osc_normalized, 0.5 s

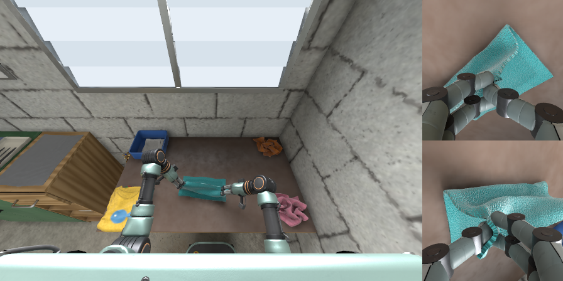R 388 -68 102, 16 61 -78, -5 79 61, 0, tips 0 -7 146, 12 6 148, -12 2 147. L 431 158 116, -7 -34 -94, 81 53 -25, 0, tips 0 -1 140, 12 -7 146, -12 0 143. Base. Head 0 50. Camera 130 0 826, 64 0 -77, 0 -100 0

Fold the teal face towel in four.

[-0.139, -0.006, -0.061, 0.049, -0.003, 0.005, 1.00, 0.000, 0.000, 0.000, 0.000, 0.000, 0.000, 0.000, 0.000, 0.000, -0.236, 0.007, -0.035, -0.066, -0.063, 0.018, 0.99, 0.000, 0.000, 0.000, 0.000, 0.000, 0.000, 0.000, 0.000, 0.000, 0.000, 0.000, 0.000, 0.000, 0.000]
